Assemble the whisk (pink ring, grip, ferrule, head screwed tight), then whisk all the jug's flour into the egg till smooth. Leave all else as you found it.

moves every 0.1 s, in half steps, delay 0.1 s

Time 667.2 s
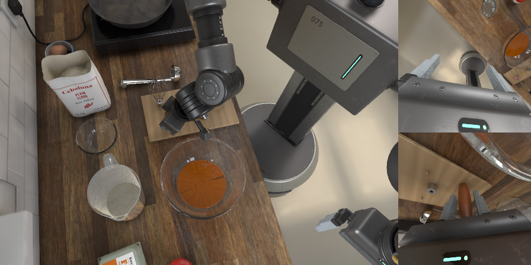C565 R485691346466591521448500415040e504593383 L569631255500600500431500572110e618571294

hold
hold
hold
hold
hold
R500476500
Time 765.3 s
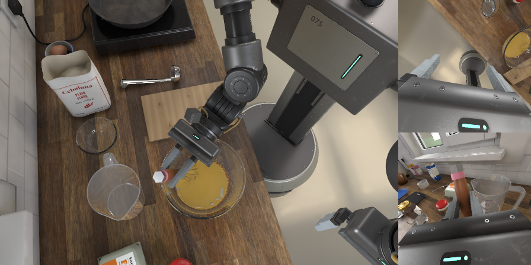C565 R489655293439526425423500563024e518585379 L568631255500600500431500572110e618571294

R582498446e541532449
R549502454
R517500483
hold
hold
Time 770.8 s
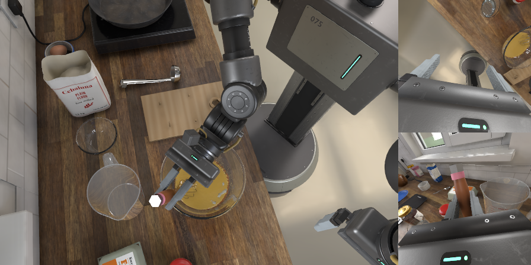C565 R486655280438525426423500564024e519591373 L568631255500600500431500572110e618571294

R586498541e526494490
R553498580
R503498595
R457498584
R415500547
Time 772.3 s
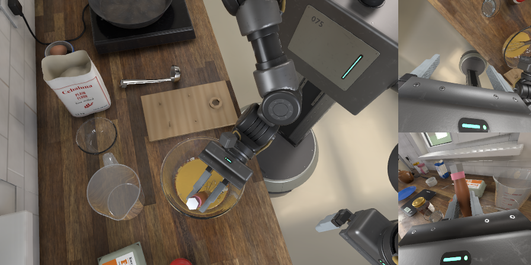C565 R504655281438526425423500564024e526591369 L569631255500600500431500572110e618571294

R424500560e425490556
R404502510
R409502468e458506526
R445498467e496496506
R486494484e507492502
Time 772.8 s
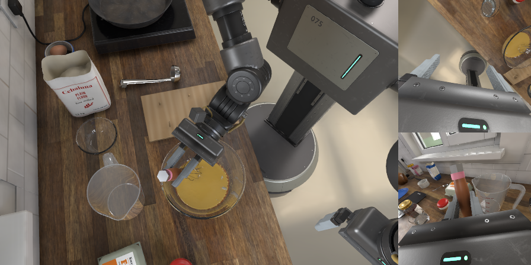C565 R487656291438526426423500564024e510590380 L568631255500600500431500572110e618571294

hold
hold
hold
hold
R498500501
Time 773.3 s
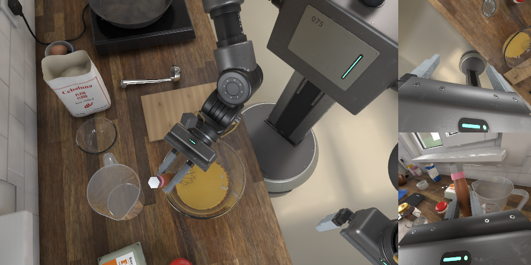C565 R485655289438525425423500564024e511589380 L569631255500600500431500572110e618571294

R499500503
hold
hold
hold
hold
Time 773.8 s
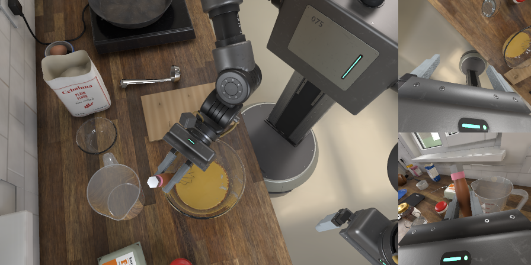C565 R484655289438525425423500564024e511589381 L569631255500600500431500572110e618571294

R539500518
R573500530
R577500501
R555502458
R506504447
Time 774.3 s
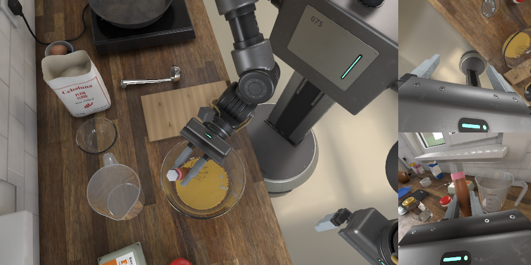C565 R495656292439525425423500563024e518588377 L569631255500600500431500572110e618571294

R465502462
R455498510
R472496551
R520492559
R563492537
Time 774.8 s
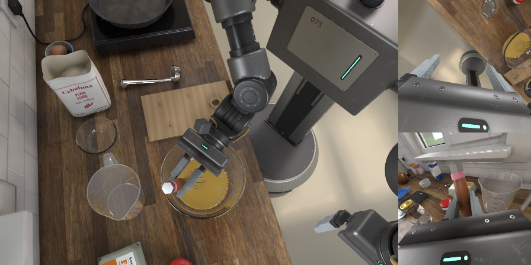C565 R491656288439526425423500564024e515589377 L568631255500600500431500572110e618571294

R575494483
R557500436e536528454
R506504423e495540470
R456506439
R436502488
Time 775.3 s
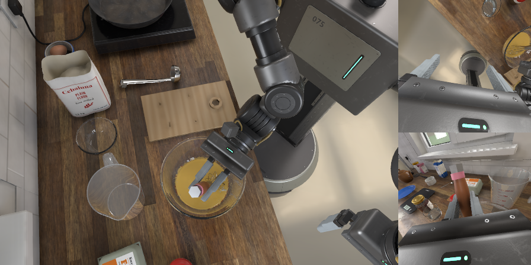C565 R504656282438526426423499564024e523592370 L569631254500600500431500572110e619571294

R447500530
R492498548
R535496536
R550496492
R539496449
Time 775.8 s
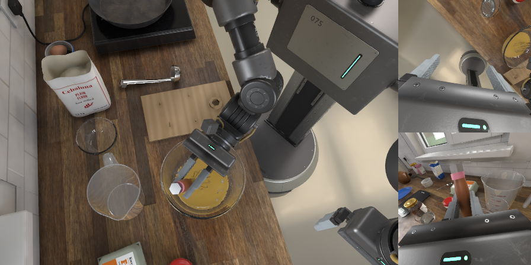C565 R497656287439525425423500563024e517592374 L568631255500600500431500572110e619571294

R493498434
R446498445e496510495
R421498493e484488519
R431496543e476470539
R474498569e484466538
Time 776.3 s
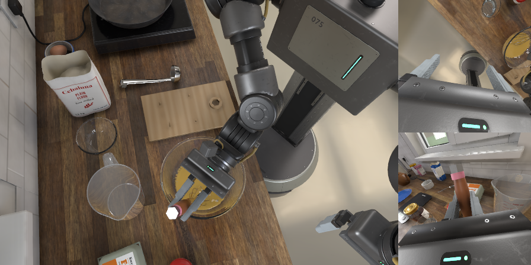C565 R494656275438526426423500564024e520594371 L569631254500600500431500572110e619571294

R521502567
R548502525
R550500479
R511500455
R469500458
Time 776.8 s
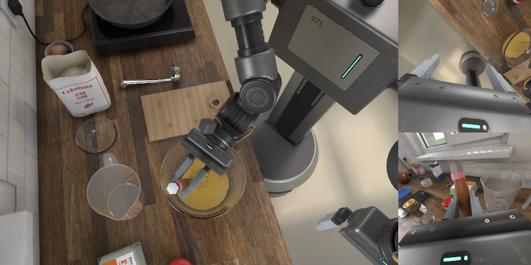C565 R495656285439525425423500564024e522589373 L569631255500600500431500572110e618571294

R441498501
R441494548
R478494574
R523494573
R569496547
